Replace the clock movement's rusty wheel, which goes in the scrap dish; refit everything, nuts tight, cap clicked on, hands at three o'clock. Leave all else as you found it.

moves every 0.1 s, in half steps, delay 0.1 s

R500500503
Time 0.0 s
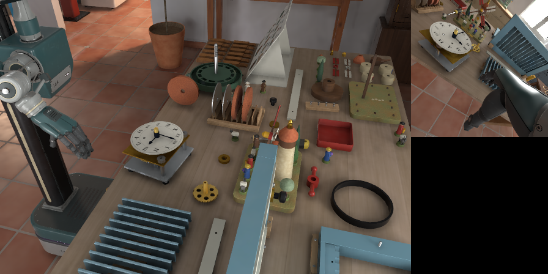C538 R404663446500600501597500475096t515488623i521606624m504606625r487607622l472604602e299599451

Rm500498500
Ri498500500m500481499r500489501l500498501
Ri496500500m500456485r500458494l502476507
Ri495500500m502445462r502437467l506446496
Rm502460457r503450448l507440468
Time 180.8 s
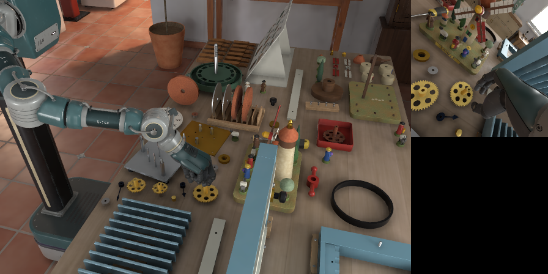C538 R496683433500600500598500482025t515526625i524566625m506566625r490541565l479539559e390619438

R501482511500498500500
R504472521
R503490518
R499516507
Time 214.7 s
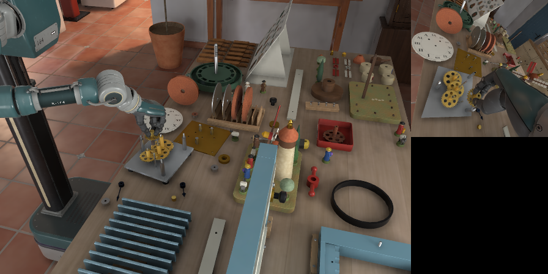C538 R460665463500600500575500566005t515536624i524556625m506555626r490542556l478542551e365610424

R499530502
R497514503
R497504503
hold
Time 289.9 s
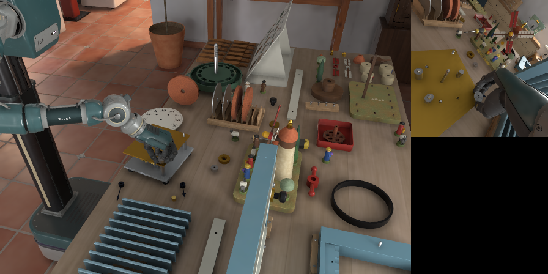C538 R467680453500600500600500505014t508532623i525560625m506562625r490543557l478541551e364621426

R497498503500536500500
Rt520533484i495480491m500487493
Rt521533484i496481492
hold
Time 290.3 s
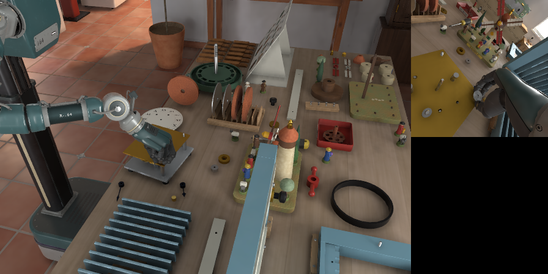C538 R467680453501600500599499490013t509533623i524562625m505559623r490543556l478541551e364622426

R497498503500500500500
hold
hold
Rt520533484i495479491m500488494
Rt516529487i496482493m500490495
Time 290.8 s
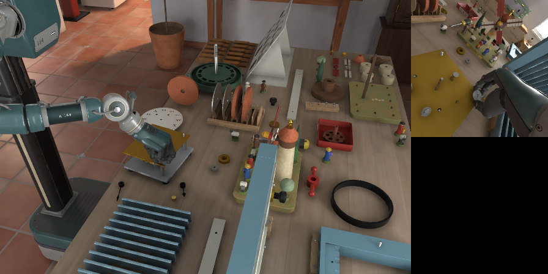C538 R467680453501600501600499490013t510533623i525562625m506559623r490543556l478541551e364622426

R499498507t508512497i498492498m500496499
R498498512499502502500t500499500i500501500m499500500
Rm500501500
R500498510500502503500t501499500i500502500m500501499
Rt502498500i500502500m500501499
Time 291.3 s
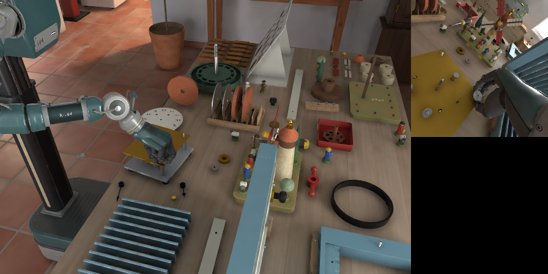C538 R467679453500600500599500489017t508531623i525564626m505561624r490543556l478541551e365622427

Rt502495500i500504500m500504500
R499500507500498500500t505493501i499506500m501507501r500500503l501499504
Rt505495501m501509501r500498506l500499503
Rt504498501i499501500m501506501r500496505l501498506
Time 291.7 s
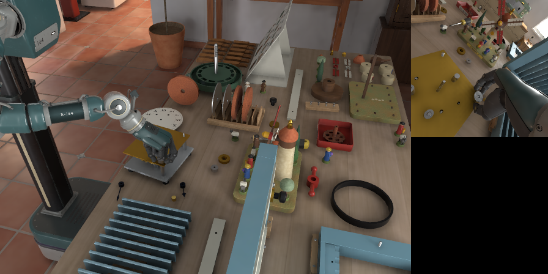C538 R467680454500600500599500489030t513524624i525569625m506569625r490542559l478540554e365622427

Ri499500500m500501501r500498505
Rt501501500m500498500r500499503l501499504
Rm500498500r500500502
Rr500500502
Rl500500501
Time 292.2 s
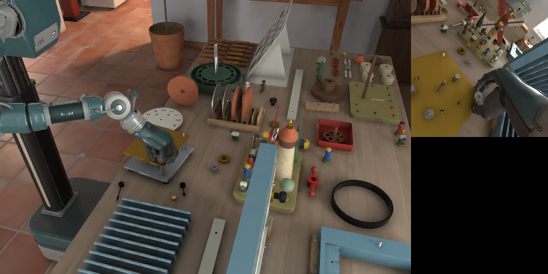C538 R467680454500600500599500489030t514524624i524569625m506569625r490540566l479539559e365622427

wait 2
R496498502
R496498499
Ri500499500
hold
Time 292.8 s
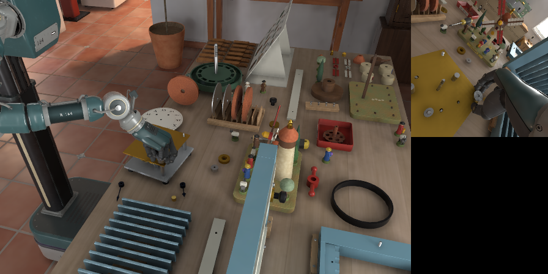C538 R467680453500600500599500489030t514525624i524569625m506569625r490540566l479539560e365622427

hold
R497480503
R502462504t501498500i500503500m500502500
R516452508500502500500
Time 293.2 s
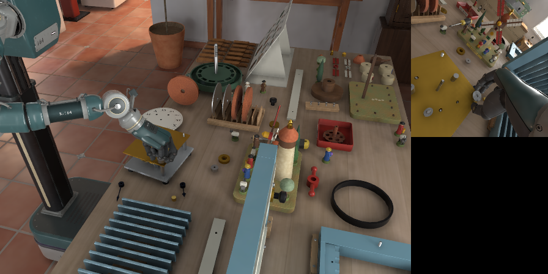C538 R467676453500600500599500489030t515524624i524569625m506570625r490540566l479539560e365620426

R535460514500506500500i500502500
R567488519500510500500
R592522526500512500500
R607538531500514500500
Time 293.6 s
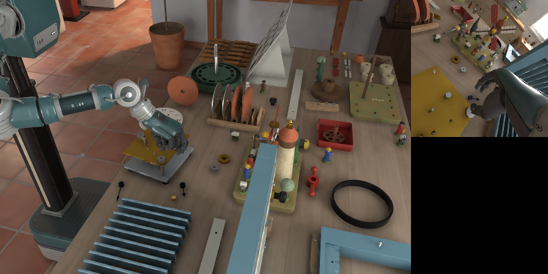C538 R480673457499600501599501483033t515523624i524571625m506571625r490540566l479539560e378623432

R610540530498516499500e601520575
R605538529498516499500e598512583
R592538526498514499500e587510587
R562544519497510497500e560514569
